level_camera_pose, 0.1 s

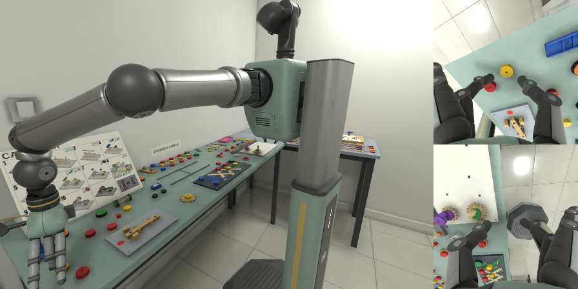R 365 348 1331, -1 100 0, 83 1 -55, 51, tips 0 -35 145, 23 100 131, 0 33 147, -23 102 129. L -412 413 419, 2 100 -3, -48 3 88, 41, tips 0 31 145, 23 -103 129, 0 -29 147, -23 -101 131. Base. Camera 460, 0 27 96, 100 1 0
R591587583499600500583501445051t500500500i500500500m500500500r500500500 L397603355502600497452503588041t500500500i500500500m500500500r500500500 B500500500

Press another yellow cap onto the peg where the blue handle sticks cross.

Rt500500499i500502498r500499501 L397603355502600497452503588042r500498498
